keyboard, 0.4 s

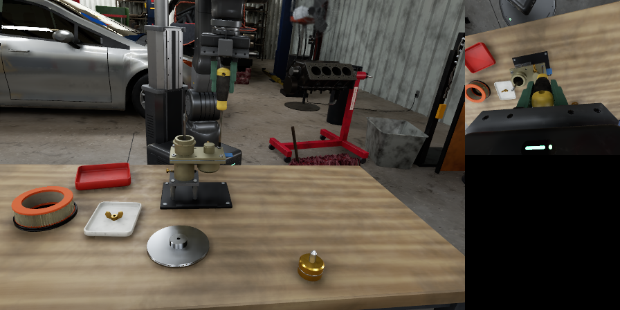R -14 151 784, 0 100 0, 100 0 4, 31. Base. Camera 439, 3 39 92, 100 -7 0

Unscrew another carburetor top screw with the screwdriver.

> d1 r5 s1 e28 x10
